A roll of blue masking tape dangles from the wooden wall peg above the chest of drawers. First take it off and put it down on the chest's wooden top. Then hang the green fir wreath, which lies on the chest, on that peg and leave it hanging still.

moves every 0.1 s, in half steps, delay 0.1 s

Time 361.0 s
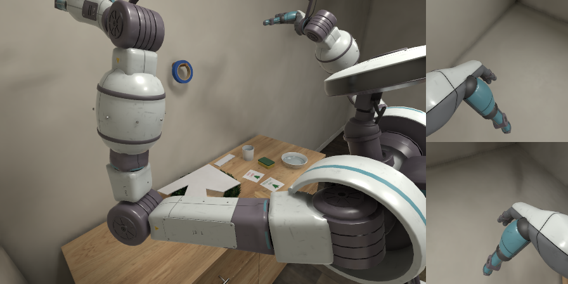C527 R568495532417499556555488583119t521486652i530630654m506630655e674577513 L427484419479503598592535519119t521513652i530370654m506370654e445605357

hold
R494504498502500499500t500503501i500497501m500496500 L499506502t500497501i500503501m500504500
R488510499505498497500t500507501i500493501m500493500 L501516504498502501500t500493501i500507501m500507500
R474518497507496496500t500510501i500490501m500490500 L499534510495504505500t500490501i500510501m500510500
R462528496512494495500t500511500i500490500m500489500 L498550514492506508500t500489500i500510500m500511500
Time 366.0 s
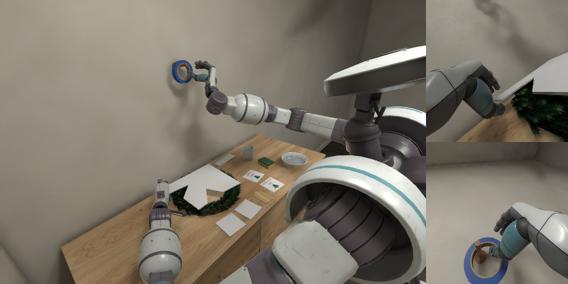C527 R471541543421471555562459567042t521526653i530589655m506589654e600607513 L426686478483567572516575435042t522474653i530411655m506411654e466663314

R479492515e483492495 L490510547
Re490496497 L492502537
R499496502 L493496525
L499502510
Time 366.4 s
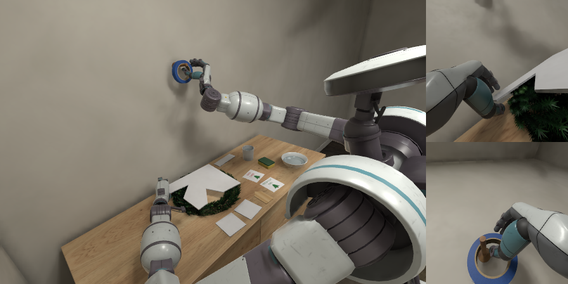C527 R467539545421471555562459567042t521526653i530589655m506589654e598606512 L423688487482567572516575435042t522474653i530411655m506411654e465662322

hold
L498498499
hold
L500500500
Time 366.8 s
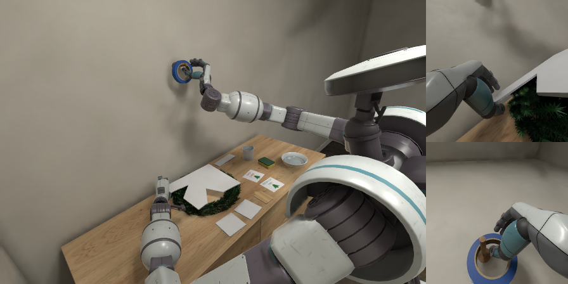C527 R467540545421471555562459567042t521526653i530589655m506589654e598606513 L423688488482567572516574435042t522474653i530411655m506411654e465662323

hold
Rt500503500i500496500m500497500 Lt500497500i500504500m500503500
Rt500504500i500495500m500495500 Lt500496500i500505500m500505500
Ri500494500m500495500 Lt500496500i500506500m500505500
Rt500503500i500494500m500495500 Lt500496500i500506500m500505500
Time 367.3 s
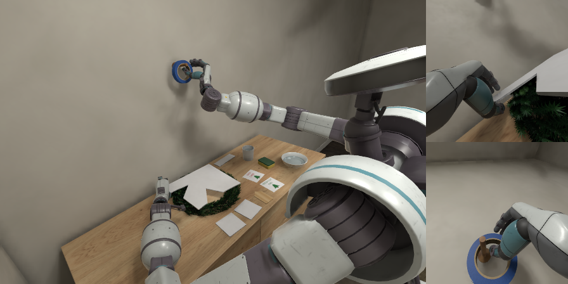C527 R467540545421471555562459567036t522529653i530585655m506585654e598606513 L423688488482567572516574435036t522471653i530415655m506414654e465662323

Rt500503500i500494500m500495500 Li500506500m500505500
Rt500503500i500494500m500495500 Lt500497500i500506500m500505500
Rt500503500i500494500m500495500 Lt500497500i500506500m500505500
Rt500504500i500494500m500495500 Lt500496500i500506500m500505500
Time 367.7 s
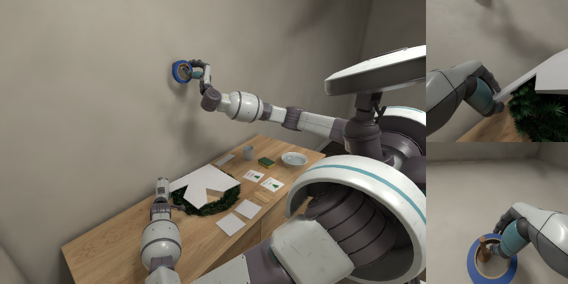C527 R467540545421471555562459567027t522532653i530579655m506580655e598606513 L423688488482567572516574435027t522468653i530421655m506420654e465662323

Ri500494500m500495500 Lt500501500i500501499m500505500
Rt500504500i500494500m500495500 Lm500505500
Rt499504500i500494500m500495500 Lt500499500i500503499m499500500
Rt499504500i500493499m500495500 Lt500489498i500508498m500502498
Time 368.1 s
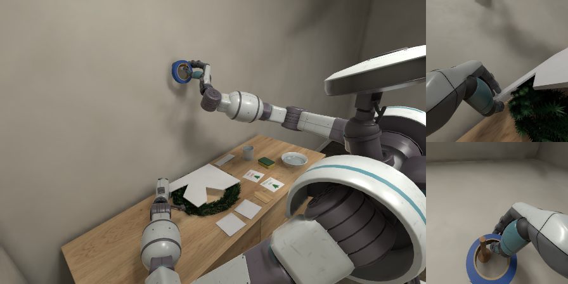C527 R467540545421471555562459567015t522536653i530571655m506573655e598606513 L423688488482567572516575435024t522468653i530424654m506425655e465662323

Rt500499500i500498499m500495500 Lt501480495i500514496m500505497
Rm500495500 Lt502477494i500516495m501508497
Rt500503499i500497499m500500499 Lt502483495i499516494m500505498
Rt501513498i500492498m500499499 Lt501489497i499517494m500503499
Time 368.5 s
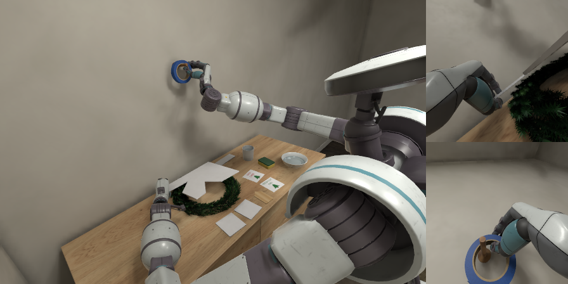C527 R467540545421471555562459567013t522535653i530569655m506568655e598606513 L423688488482566573516575436005t523455651i530428654m506431652e465662323

Rt501521494i499486495m500496497 Lt500489497i499518494m500502500
Rt502526492i499483493m500493497
R501496498t503524492 L500498500499500502500t501487496i500519493m500502500
R503492495i500482493m501492497 L501492498503500503500t501486496i500519493m500503500
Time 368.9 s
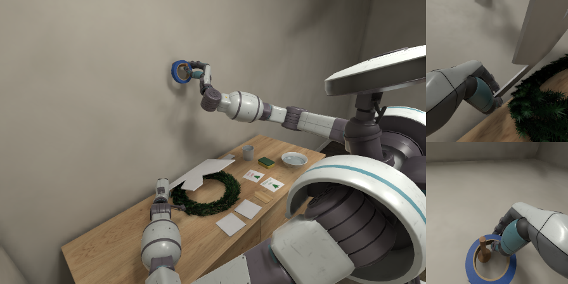C527 R468540545421471555562459567009t521539653i529568655m506569654e598606513 L423688488482566573517575436004t522456651i529429654m506433652e465662323

R514486487 L503480497510500503500
R528480474 L504466493515500504500t501486496i499520492m500503499
R541480461e525496509 L505448491521500506500t501485495m500504498
R551486449498500499500e532496511 L507434488529500508500
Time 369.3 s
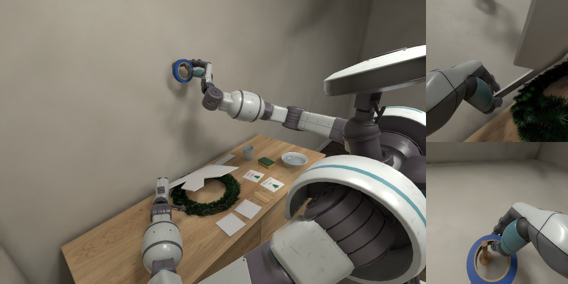C527 R470537542421471555562459567009t521539653i531567655m506569655e600606513 L423683487481560577515580442002t522455651i530432654m506434652e467665321

R555506457495500497500e541504511 L507426488533500509500t502483495i499516494
R551530472492498492500e549512509 L507424488535500509500
R545556495488498484500e558518509 L507426483535502509500i499513495m501506498
R540576515484498481500e564520509 L509436475531500508500
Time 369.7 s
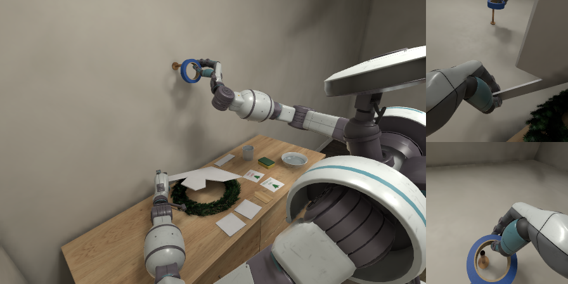C527 R482539534420476555560460569009t521539653i531567655m506569655e609607515 L425667485478540589510592461000t520455652i530436653m506433653e471669319

R536590526481496478500e569524506 L508448461528500505500t504482494m501508496
R536590528480496476500e569520504 L513458445522500504500
R536590526480498476500e565512503 L513468429514500504500
R535592526480498476500t505525492m500492496e564510502 L516484415508500502500
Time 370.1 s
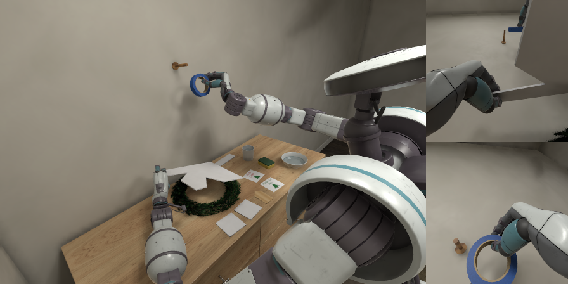C527 R490558538417496555552460576009t521539653i531567655m506569655e623612517 L426654477476521595505598480000t520455652i529437653m507433653e474671313

R535590526480496476500e562508500 L517492405
R534592528480496476500e560508500 L518498401
R534592528480496476500e559504497 L518496401
R533592530480498476500e555502496 L518498401t505482494m500509496
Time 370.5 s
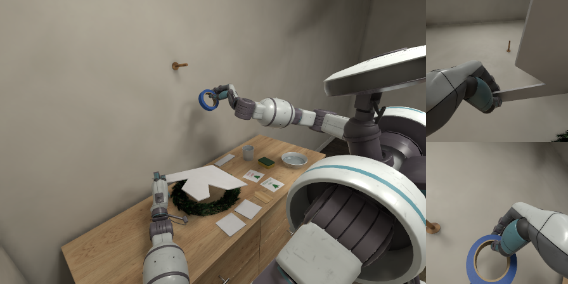C527 R498582545417522551542464583009t521539653i531567655m506568655e640614517 L431652455476518595504598483000t520456652i529437653m507433653e479669289

R533590530480498476500e553498496 L516494401
R533594530480496476500e549500494 L517500399
R533592530480496476500e545498495 L518498401
R533592530480498476500e543500495 L518498401
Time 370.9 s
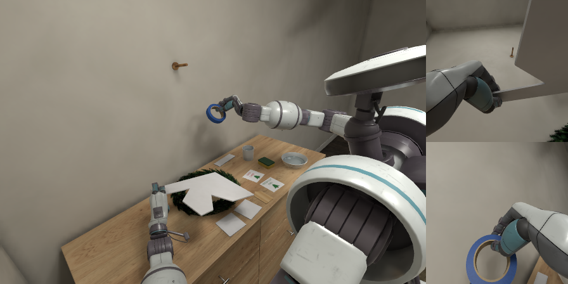C527 R505600550421541545535469589009t521538653i531567655m506568654e649614516 L434651436476518595504598483000t520456652i529437653m507433653e482663273

R533592530480498476500e535498495 L518498401
R533592530480496476500e533496494 L516498401
R530590527480496476500e526498495 L517498405i500511495m500510495
R528578526481498478500e519498497 L515496413e508418430
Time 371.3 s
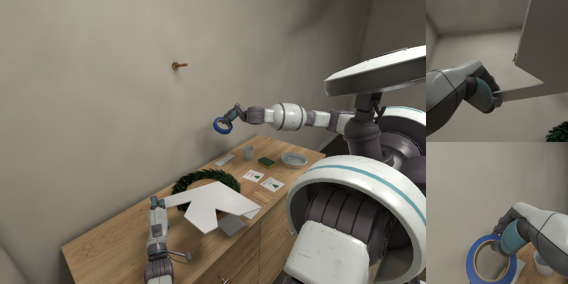C527 R512622556429560536528477593009t521538653i531567655m506568654e657614515 L438650414476518595504598483000t520456652i529437653m507433653e487650253

R527574524483498479500e515500498 L513500419e506416439
R526574526484498481500e511502497 L512500425
R524570525484498481500e509500498 L513498429e529452454
R524578525482498481500e504502499 L512498433e551488456
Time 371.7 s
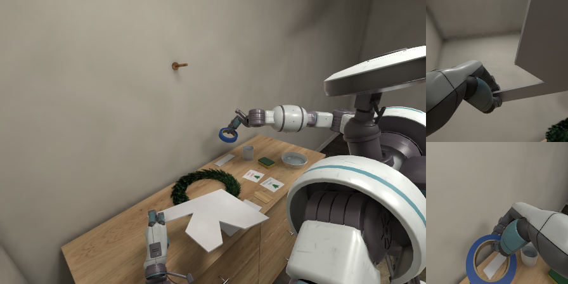C527 R519639561438574526523486596009t521538653i531567655m506568654e661614514 L441649396476518595504598483000t521456652i530437653m506433653e489632239

R528586526481496478500e502504499 L511500435e555494459
R528592526483496479500e499508498 L509498444t506482494e540484467
R524592525484498481500e494512498 L506498462
R518598519488498484500e490520497 L502502478
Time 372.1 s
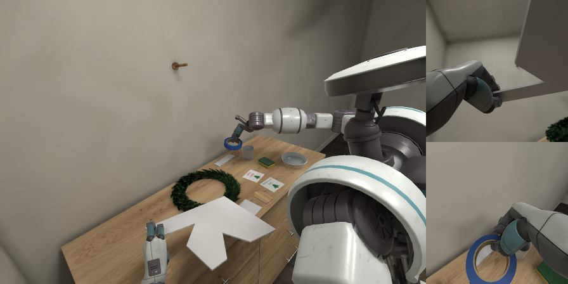C527 R525658566450585514519495598009t521538653i531567655m506568654e662615513 L444649382476517596504598483000t521456652i530437653m506434653e499628230

R510598511492500490500t506525492e491526495
R505594505e491530494
R504590501e492532492
R500578500e492530492 Lt505483494m501510494
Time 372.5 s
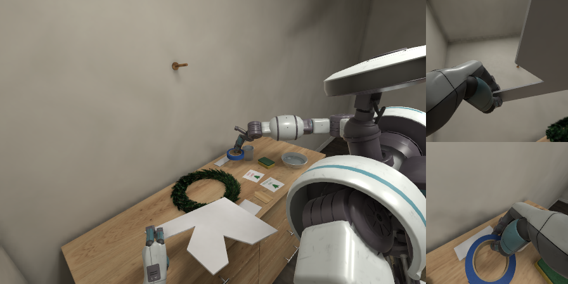C527 R528680569457590508519500598009t522538653i531567655m506568654e659621513 L445649380476517596504598483000t521456652i530437653m506434653e501627229

R498562499e493524494
R502546501500500500500 L501502498501500498500
R502524501
R502508501
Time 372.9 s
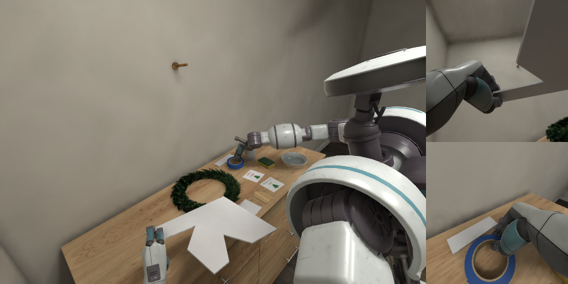C527 R528694569457590508518500598009t522538653i531567655m506567654e658626511 L444649379476517596504598483000t521456652i530437653m507434652e501627229

hold
hold
hold
hold
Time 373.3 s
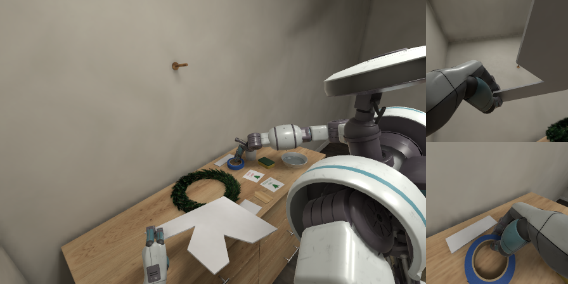C527 R528695569457590508518500598009t522538653i531567655m506567654e658627511 L445649379476517596504599483000t521456652i530437653m507434652e501627229

R500500500
hold
R500502500t503518495i498488495m500495498
R500510500t501505499i499496499m500499500
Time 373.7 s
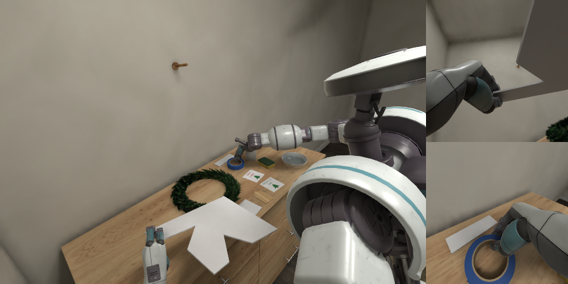C527 R528695569457590508518500598009t522538653i531567655m506567654e658627511 L445649379476517596504599483000t521456652i530437653m507434652e501627229

R500516500t500499500i500501500m500501500 Lt506483495i499510496m500511494
hold
Rt500500499m500502500
R501506498i500501500m500502501
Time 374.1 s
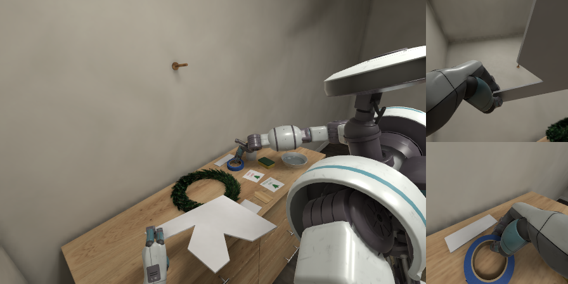C527 R528697569457590508518500598012t522535654i531568655m506568654e657628511 L445649379476517596504599483000t522456652i529437654m507435652e501627229

R501504498t500498500i501504500m500505501
R501498498t500495500i500511500m500512501
R500490500t500492500i499514499m500513500
R499474502t500491500i499514500m500516500 L499498502
